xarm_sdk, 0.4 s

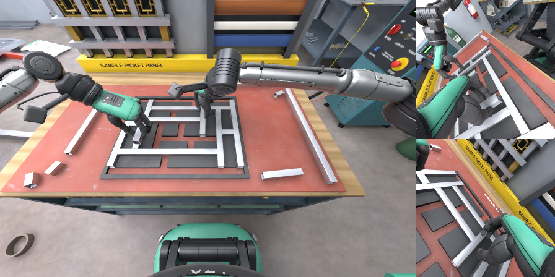R 540 15 76, 0 -1 -100, 93 37 0, 29, tips 14 25 124, 24 69 126, 6 70 126, -10 40 64, -22 40 57. L 447 217 77, -1 0 -100, 0 100 0, 16, tips 15 -32 124, 24 -63 125, 6 -63 125, -10 -42 56, -22 -42 51. Base. Head 0 41. Camera 194 0 425, 55 0 -83, 0 -100 0
right.set_servo_cartesian([540.0, 15.0, 76.4, -179.7, 0.7, 111.8])
right.set_gripper_position(259)
right.move_thumb(14.4, 25.0, 124.2)
right.move_index(23.8, 68.8, 125.7)
right.move_middle(6.4, 69.7, 125.5)
right.move_ring(-10.2, 40.2, 63.6)
right.move_little(-22.0, 39.5, 57.3)
left.set_servo_cartesian([446.9, 216.7, 76.8, 179.8, -0.5, -179.9])
left.set_gripper_position(138)
left.move_thumb(15.3, -32.2, 123.6)
left.move_index(23.8, -62.6, 124.9)
left.move_middle(6.2, -63.0, 124.9)
left.move_ring(-9.9, -42.2, 56.2)
left.move_little(-21.6, -41.6, 51.4)
base.move(0.0, 0.0, 0.0)
head.move(-0.1, 41.1)

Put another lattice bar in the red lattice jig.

right.set_servo_cartesian([535.1, -82.9, 77.0, -179.5, 0.5, 129.5])
right.move_thumb(14.6, 25.4, 124.2)
right.move_index(23.7, 68.9, 125.7)
right.move_middle(6.5, 69.7, 125.5)
right.move_ring(-10.2, 40.2, 65.6)
right.move_little(-21.0, 39.5, 59.3)
left.set_servo_cartesian([494.5, 125.0, 71.2, 179.9, -0.2, -179.9])
left.set_gripper_position(6)
left.move_thumb(16.3, -43.2, 120.5)
left.move_index(22.9, -57.1, 123.2)
left.move_middle(5.8, -58.4, 122.3)
left.move_ring(-10.4, -41.7, 56.7)
left.move_little(-21.0, -40.7, 52.1)
base.move(0.0, 0.1, 0.0)
